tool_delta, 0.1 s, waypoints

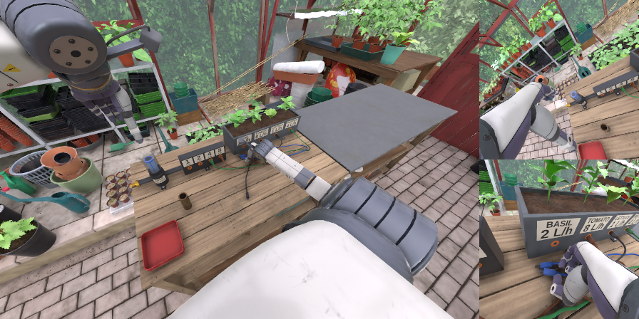R 42 637 603, -38 92 9, 24 0 97, 7, tips 18 31 107, 18 62 108, 6 44 74, -10 40 66, -21 39 60. L -257 224 315, 0 100 0, 63 0 -77, 96, tips 15 12 123, 21 -106 124, 4 -106 125, -13 -107 122, -28 -104 102. Base. Camera 1452, 0 74 68, 100 0 0

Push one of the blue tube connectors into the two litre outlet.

R496500518501499498499t499500499i500500500m500500500r500500500l500500500 L500500499 B500500501
